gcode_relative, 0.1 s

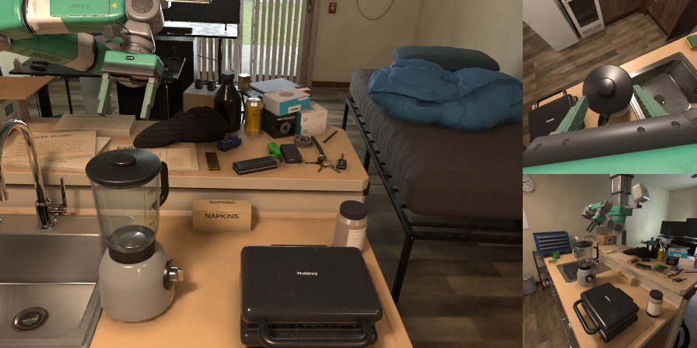R 75 -381 458, -13 -64 -76, -98 21 -1, 80. Base. Camera 296 -1264 801, 6 88 -48, 100 -4 5

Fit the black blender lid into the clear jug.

G91 G1 X0.2 Y1.1 Z1.3
